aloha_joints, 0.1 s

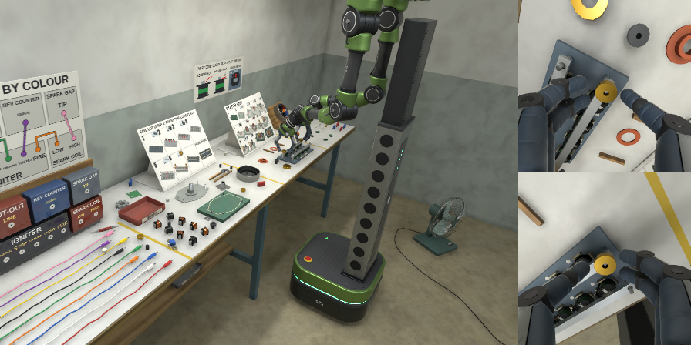R joints -3 -7 83 38 -57 109, 428 -146 63, -1 -1 -100, -52 -85 1, 33, tips 0 -26 145, 12 25 147, -12 24 146. L joints -31 -5 81 -39 -57 -108, 422 81 64, -1 -1 -100, 91 42 -1, 36, tips 0 27 145, 12 -29 146, -12 -24 146. Torso joints 844. Base. Camera -472 1907 914, 44 -78 -45, -84 -53 9
[-0.543, -0.093, 1.415, -0.672, -1.003, -1.882, 0.29, 0.000, 0.027, 0.145, 0.012, -0.029, 0.146, -0.012, -0.024, 0.146, -0.055, -0.127, 1.447, 0.665, -0.999, 1.898, 0.27, 0.000, -0.026, 0.145, 0.012, 0.025, 0.147, -0.012, 0.024, 0.146, 0.844, 0.000, 0.000, 0.000]

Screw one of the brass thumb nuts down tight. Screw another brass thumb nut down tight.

[-0.578, 0.016, 1.302, -0.707, -1.403, -1.360, 0.29, 0.000, 0.028, 0.145, 0.012, -0.025, 0.147, -0.012, -0.025, 0.146, -0.017, -0.022, 1.340, 0.705, -1.408, 1.366, 0.28, 0.000, -0.026, 0.145, 0.012, 0.025, 0.147, -0.012, 0.025, 0.146, 0.844, 0.000, 0.000, 0.000]
